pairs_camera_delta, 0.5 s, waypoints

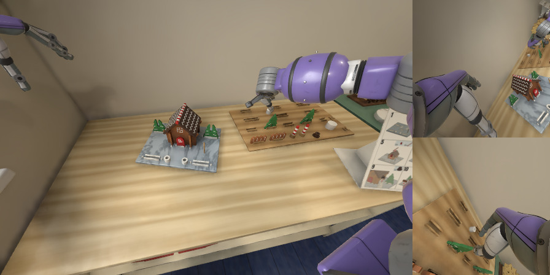R 273 -134 655, 57 51 64, -14 -71 69, 13, tips 15 27 124, 15 66 126, 7 43 74, -10 41 66. L -376 -161 356, 11 51 85, -40 81 -43, 96, tips 15 12 123, 21 -106 124, 4 -106 125, -13 -107 122. Base. Camera 514, 0 -70 -71

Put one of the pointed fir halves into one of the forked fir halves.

R: position x=+45 y=-4 z=+10 rotation rx=-0.1 ry=-0.2 rz=-3.9 thumb thumb_x=+1 thumb_y=+0 thumb_z=+0 index index_x=+0 index_y=+0 index_z=+0 middle middle_x=+0 middle_y=+0 middle_z=-1 ring ring_x=+0 ring_y=+0 ring_z=+0 | L: position x=+1 y=+0 z=+0 rotation rx=-0.1 ry=-0.3 rz=+0.0 | base forward=+0 left=+0 turn_left=+0.0
